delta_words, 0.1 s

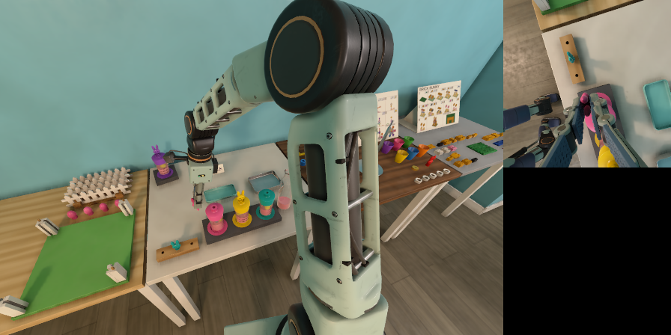R -178 517 418, -20 98 -7, -31 0 95, 12. Base. Camera 740, 0 66 75, 100 0 0

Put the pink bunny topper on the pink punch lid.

R right 33 down 2 away 19 tipaway 0 close 12 B500500500
